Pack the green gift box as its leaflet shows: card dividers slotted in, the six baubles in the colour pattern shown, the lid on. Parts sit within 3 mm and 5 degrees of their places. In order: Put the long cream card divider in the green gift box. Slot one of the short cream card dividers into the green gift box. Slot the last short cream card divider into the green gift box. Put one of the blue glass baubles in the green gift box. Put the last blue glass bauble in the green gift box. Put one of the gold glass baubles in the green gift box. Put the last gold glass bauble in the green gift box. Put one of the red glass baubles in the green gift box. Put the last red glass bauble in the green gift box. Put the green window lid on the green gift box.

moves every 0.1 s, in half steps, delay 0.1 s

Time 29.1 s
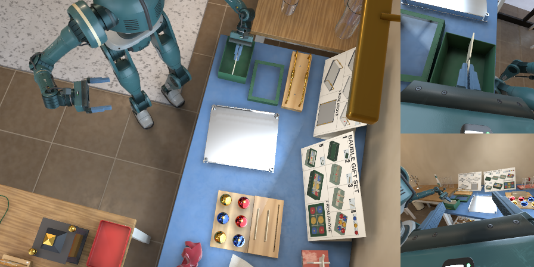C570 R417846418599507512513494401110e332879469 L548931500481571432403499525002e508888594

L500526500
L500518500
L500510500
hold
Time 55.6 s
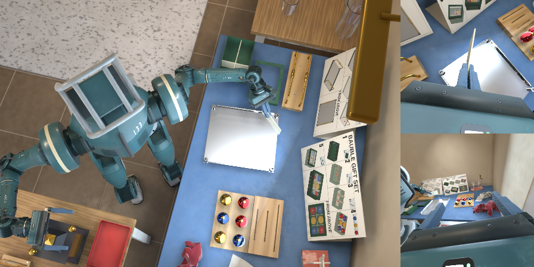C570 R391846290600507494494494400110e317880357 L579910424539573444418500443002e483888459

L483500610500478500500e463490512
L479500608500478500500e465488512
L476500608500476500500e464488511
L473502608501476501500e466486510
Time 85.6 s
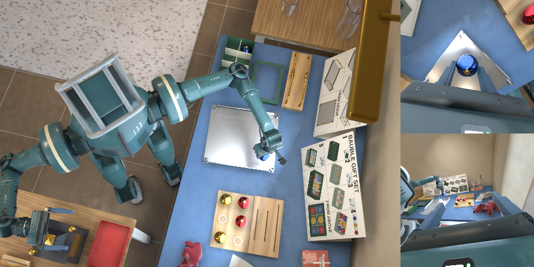C570 R391846290600507494494494400110e317880357 L573914380501600498409500458050e535864450

L497502586503462500500
L494504586501464501500
L490504587501464501500
L487502587503462500500
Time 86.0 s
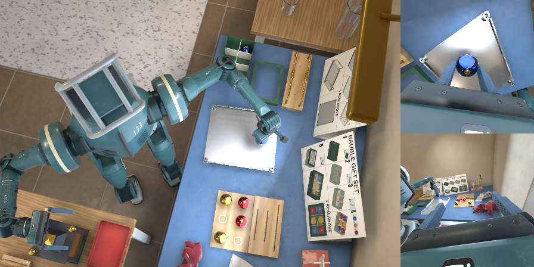C570 R391846290600507494494494400110e317880357 L572914399501600498424500435050e522868459

L486502586501462499500
L483502585500462500500
L480502585501462501500
L477502585501464501500
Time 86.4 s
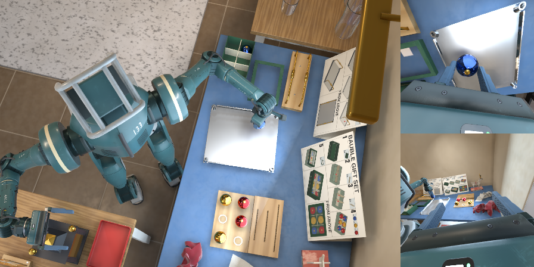C570 R391846290600507494494494400110e317880357 L569914418501600499446499416050e508871466

L476502584501464499500e434512519
L474502585501462499500
L470502586500462500500
L469502588500462500500
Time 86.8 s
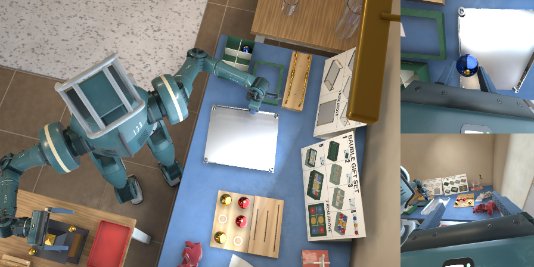C570 R391846290600507494494494400110e317880357 L563915436502600499472500404050e494873470

L467500586501464501500e440510503
L463500584501464501500e441512497
L460502584500462500500e441506500
L459502588501462499500e443498503
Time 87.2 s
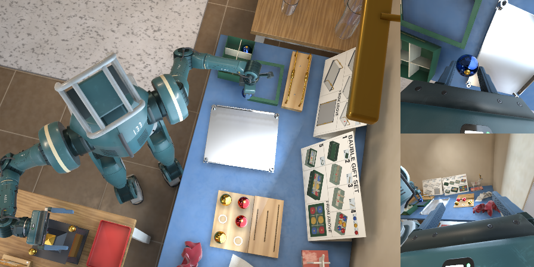C570 R391846290600507494494494400110e317880357 L556915455502600499499499400050e481874471

L457502587501464499500e448496502
L454500587501464501500e449492500
L452500587501462501500e453492499
L450502585500462500500e456492499
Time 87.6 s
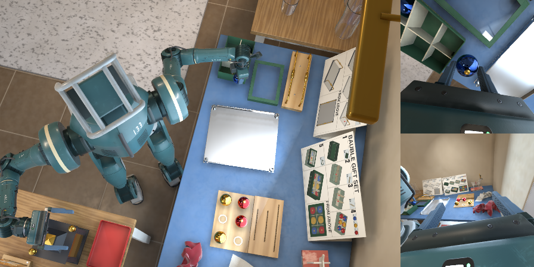C570 R391846290600507494494494400110e317879357 L546915474502600500527499404050e470873471

L452504581500466500500e463494498
L464512562501474499500
L480520537503484500500
L491516517501492501500
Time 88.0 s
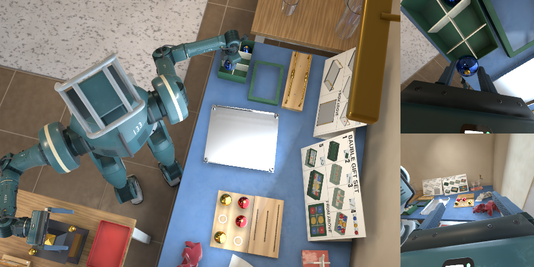C570 R391846290600507494494494400110e317880357 L537918489502600500548499412050e464872470

hold
hold
L501500499
hold
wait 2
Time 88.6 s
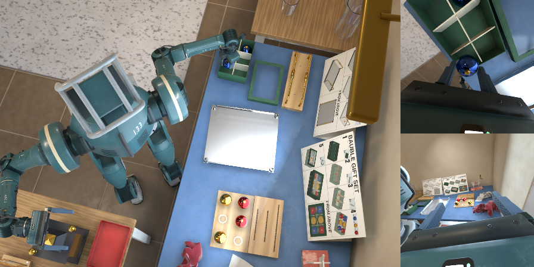C570 R391846290600507494494494400110e317880357 L537919490501600501550500413050e464873470

hold
L499520501499502501500
L499542501
L499546501
L499538501500500503500
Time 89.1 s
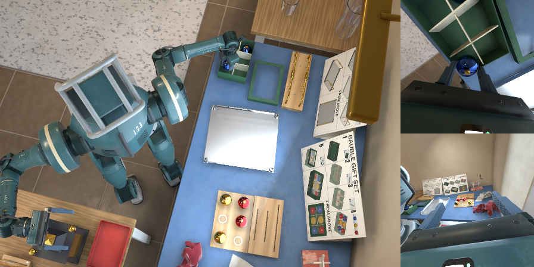C570 R391846290600507494494494400110e317880357 L537926491501600500549499413050e464874469

L499524501
L503508500500500500500
L500500500
hold
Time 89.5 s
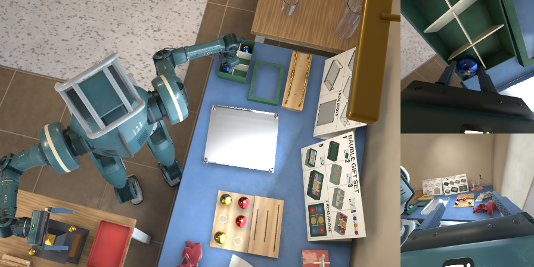C570 R391846290600507494494494400110e317880357 L537929491500600500549500413050e465875469

hold
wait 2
L500510500
L499520501500500497500
L499526501
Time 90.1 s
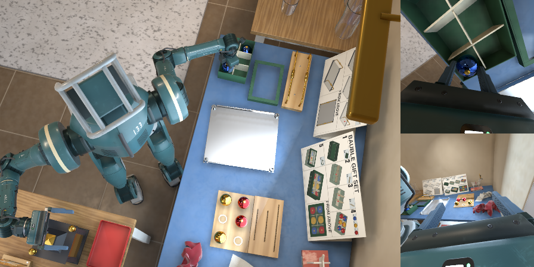C570 R391846290600507494494494400110e317880357 L537930491500600500549500413050e464876468

L500526500
L501524499e505514490
L500522500
hold
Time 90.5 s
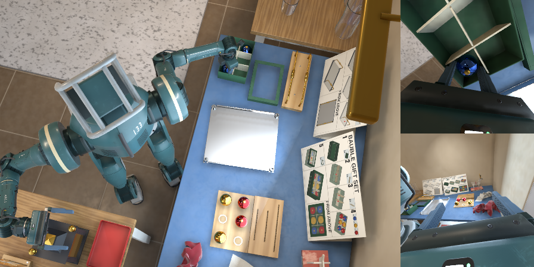C570 R391846290600507494494494400110e317880357 L537936491501600500550499413050e465878466

L500504500500500500503
hold
L500498500
L500486500
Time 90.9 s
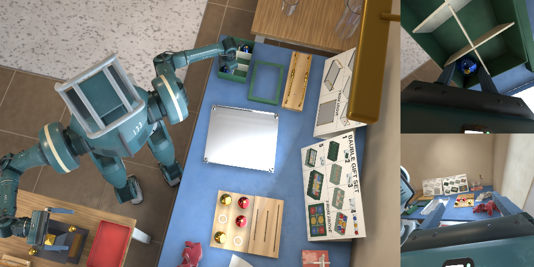C570 R391846290600507494494494400110e317880357 L536937491501600500550499413053e465878466

L500470500
L500460500
L503454497
L512444484500504500500
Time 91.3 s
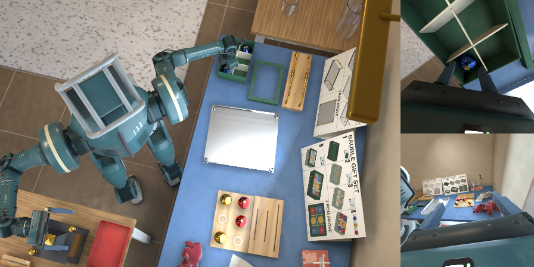C570 R391846290600507494494494400110e317880357 L536930491501600500550499413053e464875468

L524440464500510500500
L541460438499516501500e532502506
L558486418499522501506e547514498
L564500407500526500500e555516496
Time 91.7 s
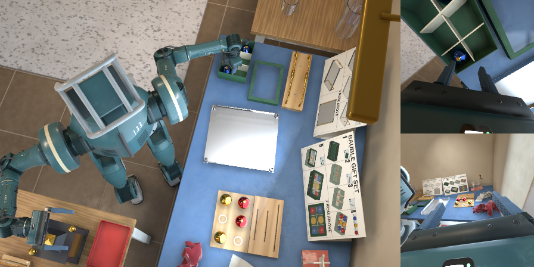C570 R391846290600507494494494400110e317880357 L541920483501600500543499410053e467874470

L560502405500528500500e557514494
L555502402500528500500e558514493
L552500399500528500500e561512490
L548500398499528499500e562512488
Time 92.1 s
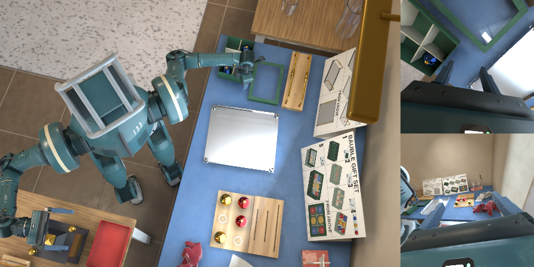C570 R391846290600507494494494400110e317880357 L556920460501600500522500402059e483878468

L544502396497530500500e560510483
L534502394499530501500e560510480
L530500392500530500500e563494489
L523500391499530499500e565482495
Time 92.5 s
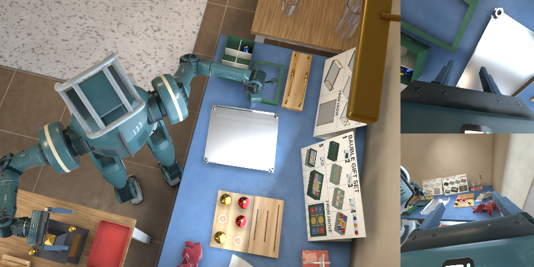C570 R391846290600507494494494400110e317880357 L564920437501600499500499400059e497879465

L517500390499530499500
L509500387499532499500
L503500387500532500500e570480480
L494500389499530501500e572474478
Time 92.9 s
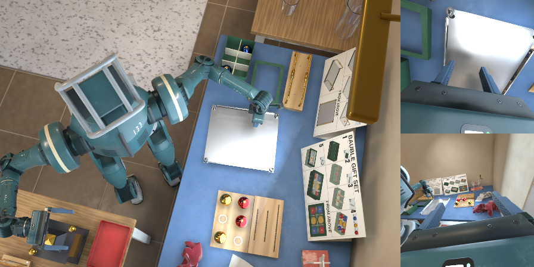C570 R391846290600507494494494400110e317880357 L567920413501600499476500403059e512875461

L487500390499530501500
L479500390497532500500
L473500390497532500500
L467500392499530501500
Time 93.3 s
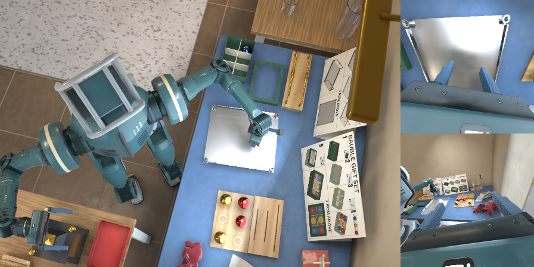C570 R391846290600507494494494400110e317880357 L564920389501600499454500411059e526873452

L462500395499530501500
L454500396497528500500e543508431
L450500397497528500500e531520424
L447500400499528501500e521528416
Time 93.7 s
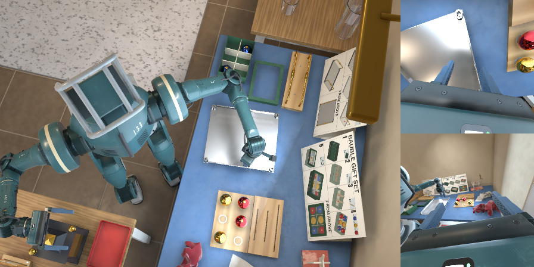C570 R391846290600507494494494400110e317880357 L555920366501600499436500423059e536874437

L441500399499528501500e520520415
L437500403499526501500e516518413
L434500406497526500500e510514413
L432506410499526501500e503516414
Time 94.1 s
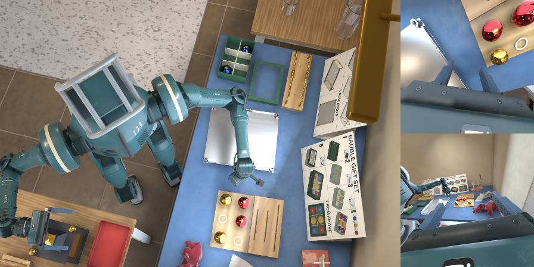C570 R391846290600507494494494400110e317880357 L542920346501600499422500438059e539878418

L438512419499522501500
L458526444499514501500
L479536473499508501500
L493528493
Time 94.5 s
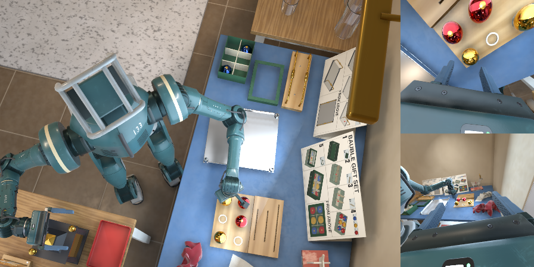C570 R391846290600507494494494400110e317880356 L531924331501600499414500449059e537882406

hold
hold
hold
hold
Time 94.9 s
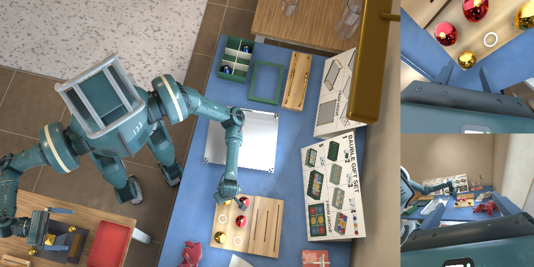C570 R391846290600507494494494400110e317880356 L531927331500600498413499450059e536883406

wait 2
L501518499
L503538497
L501542499
L500534500
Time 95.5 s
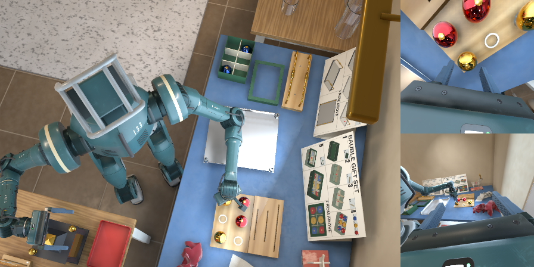C570 R391846290600507494494494400110e317880356 L531932330500600499413499450059e535884406

L500520500
hold
hold
L500500500499500499497
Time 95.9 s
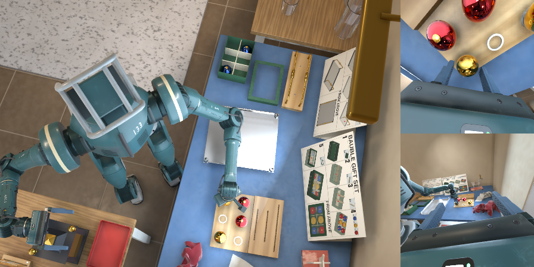C570 R391846290600507494494494400110e317880356 L532935330500600499413499450059e535884406

hold
L500500500500500500497
hold
L500500500500500500497
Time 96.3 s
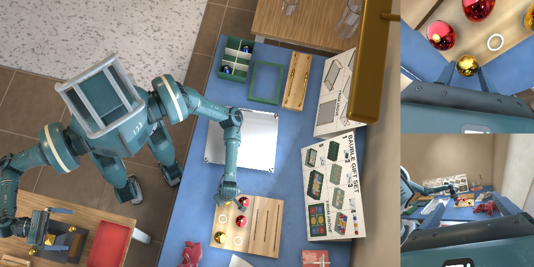C570 R391846290600507494494494400110e317880356 L532935330501600498413500450053e535884406

hold
L500500500500500500497
hold
L500496500501500499497
L500478500
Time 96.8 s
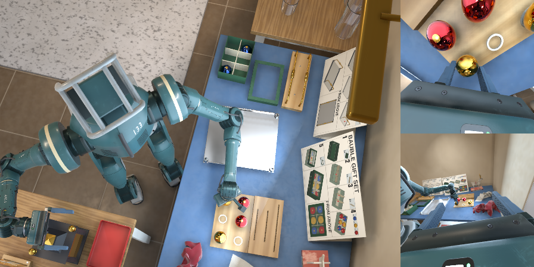C570 R391846290600507494494494400110e317880356 L531935330501600498413500450051e535884406

L500454500
L504424502
L510406508500498500500e537456499
L525416534500490500500e552432528
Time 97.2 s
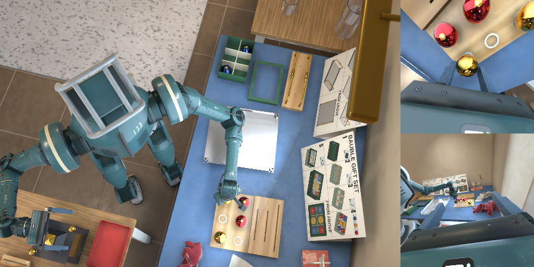C570 R391846290600507494494494400110e317880357 L532923331501600498414500450050e540879406

L545442562501484501500e546432563
L558474582500478503500e531436588
L563494591501476501500
L564502595501474501500
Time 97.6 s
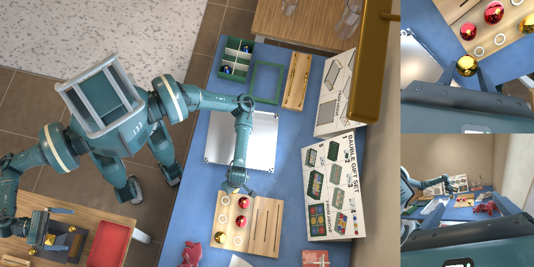C570 R391846290600507494494494400110e317879357 L542913345501600498421500439050e547864423

L560502594500476500500
L546500575501480499500
L531500553501486499500
L525500545500490500500
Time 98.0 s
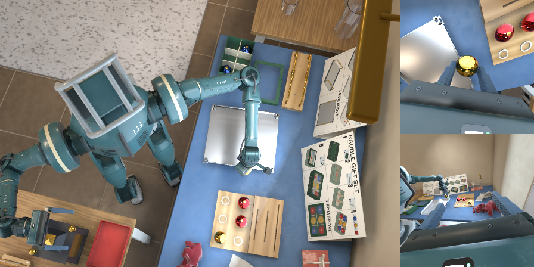C570 R391846291600507494494494400110e317879357 L553913362501600499432500427050e550842437

L522500542500490500500e514340477
L526500552500486500500e499360472
L540500577500480500500
L546498599500474500500
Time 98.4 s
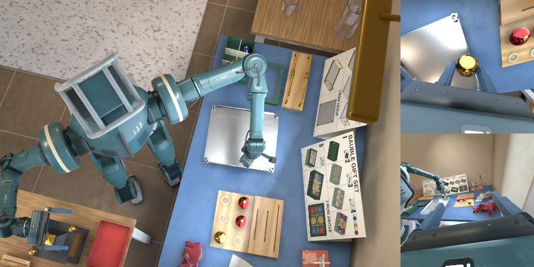C570 R391846290600507494494494400110e317880357 L558913373501600499439500421050e550811433

L544498606500472500500
L540500607500472500500
L534502609500472500500
L530502611501472499500
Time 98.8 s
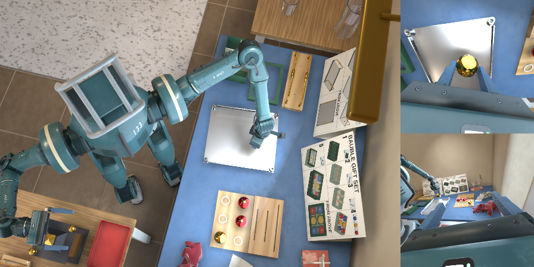C570 R391846290600507494494494400110e317880357 L568913395501600498457499410050e544798436

L525502612503472500500
L520502611503472500500
L513502613500470500500
L508500614500470500500
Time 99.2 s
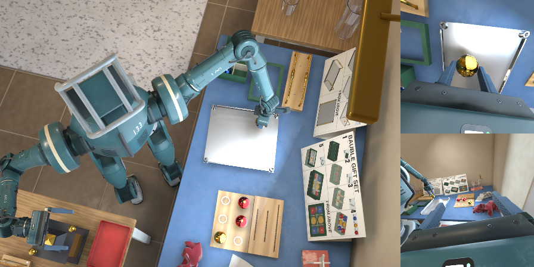C570 R391846290600507494494494400110e317880357 L573914419502600499477500403050e539795443

L503502613501472499500
L497502613503472500500
L494500613501470501500
L489500613500472500500
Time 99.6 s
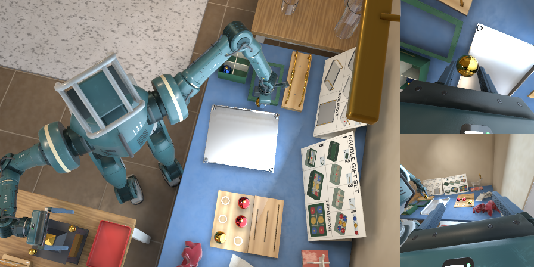C570 R391846290600507494494494400110e317880357 L573914444502600499499499400050e533795452

L484502611501472499500e465512548
L479500611503472500500
L475500609501472501500
L469500609500472500500
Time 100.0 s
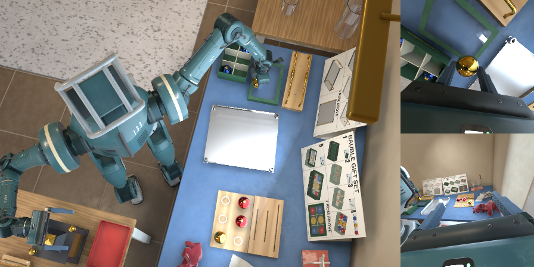C570 R391846290600507494494494400110e317879357 L570915468502600500521500402050e526798462

L465502607501472499500
L463500606501474499500
L462500604500474500500
L464506589501478501500e463530533
